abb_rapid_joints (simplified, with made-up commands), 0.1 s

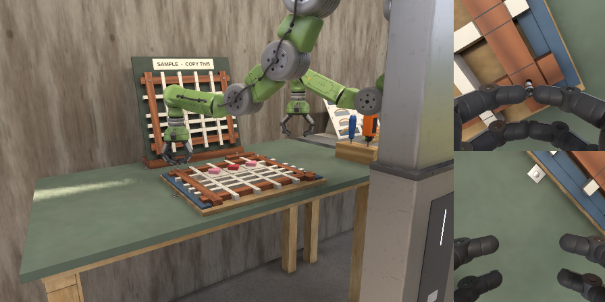R joints -15 -14 47 82 116 153 86, 443 -98 965, 0 1 -100, 71 71 1, 52, tips 19 -34 133, 18 34 133, -18 34 133, -18 -34 134. L joints 22 24 18 55 137 120 -3, 555 397 896, -2 3 -100, 50 87 2, 5, tips 19 10 131, 18 -11 130, -18 -6 130, -18 6 130. Torso joints 819. Base. Camera -486 763 1210, 85 -47 -24, -49 -87 -3
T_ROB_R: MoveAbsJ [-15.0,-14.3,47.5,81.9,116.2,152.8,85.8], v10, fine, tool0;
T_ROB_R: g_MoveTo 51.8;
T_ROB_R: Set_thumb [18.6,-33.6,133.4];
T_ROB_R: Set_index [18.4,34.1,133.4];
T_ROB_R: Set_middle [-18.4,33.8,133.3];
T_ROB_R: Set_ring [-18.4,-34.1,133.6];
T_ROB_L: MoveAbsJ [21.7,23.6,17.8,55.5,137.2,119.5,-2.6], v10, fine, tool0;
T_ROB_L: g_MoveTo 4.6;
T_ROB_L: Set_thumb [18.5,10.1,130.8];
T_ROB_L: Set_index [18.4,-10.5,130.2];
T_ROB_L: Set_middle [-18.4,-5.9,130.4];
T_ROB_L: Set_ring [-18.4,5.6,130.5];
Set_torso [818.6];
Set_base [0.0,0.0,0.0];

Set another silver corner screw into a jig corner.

T_ROB_R: g_MoveTo 51.6;
T_ROB_R: Set_thumb [18.5,-33.7,133.4];
T_ROB_R: Set_index [18.4,34.2,133.8];
T_ROB_R: Set_middle [-18.4,34.1,133.4];
T_ROB_R: Set_ring [-18.4,-34.2,133.7];
T_ROB_L: MoveAbsJ [20.1,24.5,17.1,54.1,134.3,118.8,-0.9], v80, fine, tool0;
T_ROB_L: g_MoveTo 0.0;
T_ROB_L: Set_thumb [18.5,6.1,128.5];
T_ROB_L: Set_index [18.4,-4.5,127.2];
T_ROB_L: Set_middle [-18.4,0.6,126.6];
T_ROB_L: Set_ring [-18.4,-1.8,126.6];
Set_base [0.0,-0.1,0.0];
